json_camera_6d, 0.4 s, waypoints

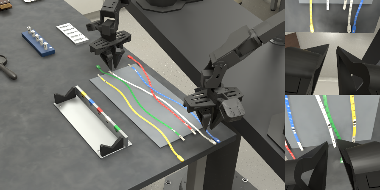R -104 -101 1535, 0 81 59, -75 39 -54, 17. L 175 84 1175, -3 81 58, 94 -18 29, 16. Camera 859, 1 -81 -59
{"right": {"position": [-0.104, -0.101, 1.535], "rotation": [0.667, 0.436, -0.604, -0.745, 0.390, -0.541], "gripper": 0.017}, "left": {"position": [0.175, 0.084, 1.175], "rotation": [-0.344, -0.554, 0.758, 0.939, -0.179, 0.295], "gripper": 0.016}}

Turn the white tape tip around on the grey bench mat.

{"right": {"position": [-0.106, -0.088, 1.549], "rotation": [0.667, 0.438, -0.602, -0.745, 0.394, -0.538], "gripper": 0.017}, "left": {"position": [0.175, 0.084, 1.175], "rotation": [-0.335, -0.558, 0.759, 0.942, -0.175, 0.287], "gripper": 0.016}}
